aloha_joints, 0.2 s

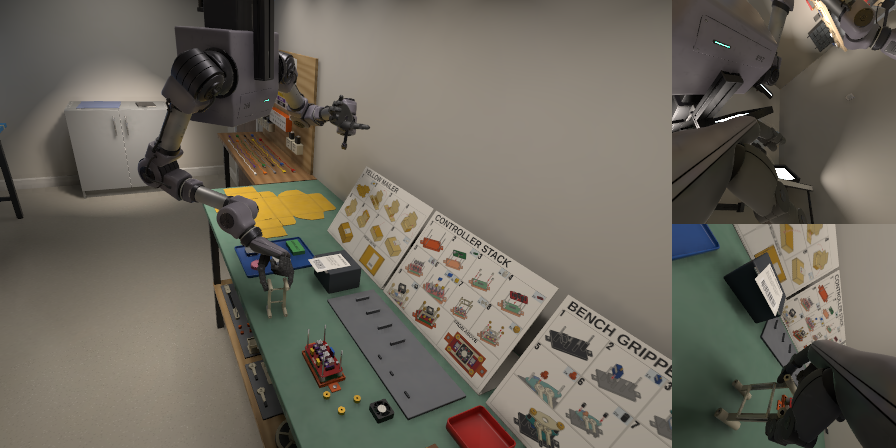R joints -38 -5 121 -10 -31 -37, 302 -298 90, 32 -47 -82, 88 47 8, 29, tips 14 15 124, 23 74 126, 5 44 65, -12 41 57, -27 38 53. L joints -11 53 138 158 -36 -166, 358 107 477, 74 -64 18, 66 65 -39, 96, tips 15 12 123, 26 -105 124, 5 -106 125, -16 -106 122, -40 -102 103. Torso joints 599. Base. Camera 694 -1106 727, -26 86 -44, 95 32 7
[-0.193, 0.919, 2.415, 2.761, -0.635, -2.902, 1.00, 0.015, 0.012, 0.123, 0.026, -0.105, 0.124, 0.005, -0.106, 0.125, -0.016, -0.106, 0.122, -0.040, -0.102, 0.103, -0.666, -0.087, 2.110, -0.183, -0.533, -0.649, 0.30, 0.014, 0.015, 0.124, 0.023, 0.074, 0.126, 0.005, 0.044, 0.065, -0.012, 0.041, 0.057, -0.027, 0.038, 0.053, 0.599, 0.000, 0.000, 0.000]

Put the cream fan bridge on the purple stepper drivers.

[-0.192, 0.916, 2.416, 2.755, -0.635, -2.897, 1.00, 0.015, 0.012, 0.123, 0.026, -0.105, 0.124, 0.005, -0.106, 0.125, -0.016, -0.106, 0.122, -0.040, -0.102, 0.103, -0.640, 0.007, 2.158, -0.070, -0.665, -0.597, 0.15, 0.018, 0.036, 0.120, 0.021, 0.054, 0.120, 0.005, 0.045, 0.063, -0.012, 0.042, 0.056, -0.027, 0.039, 0.051, 0.599, 0.000, 0.000, 0.000]
